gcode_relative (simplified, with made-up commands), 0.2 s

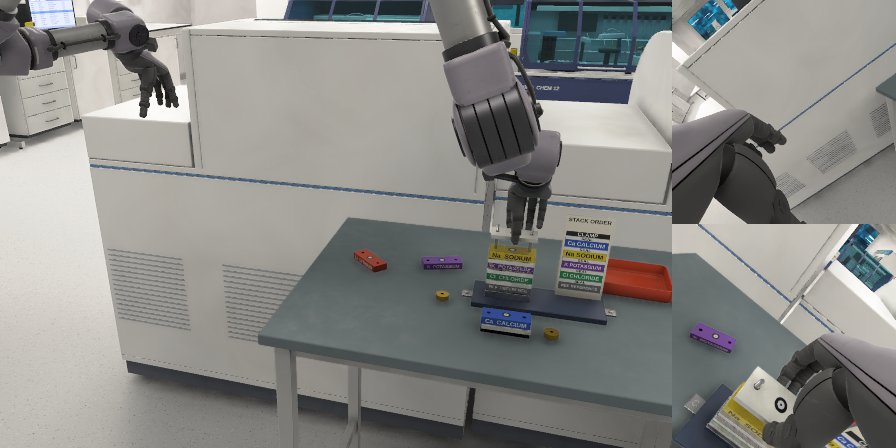R 370 -407 155, 0 0 -100, 100 5 0, 38, tips 15 21 124, 23 74 125, 5 73 125, -13 72 122, -32 68 110. L 397 395 359, 0 0 -100, -100 0 0, 96, tips 15 12 123, 26 -105 124, 5 -106 125, -16 -106 122, -40 -102 103. Base. Camera -784 -376 628, 89 26 -38, 28 -96 -1

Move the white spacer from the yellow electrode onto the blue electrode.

T1 G91 G1 X0.0 Y0.1 Z20.6 A0.0 B0.0 C0.0 S23.7
T1 M100 (thumb) -1.7 -16.4 8.0
T1 M100 (index) 1.0 9.1 3.0
T1 M100 (middle) 0.0 5.0 1.2
T1 M100 (ring) 0.0 2.8 -0.1
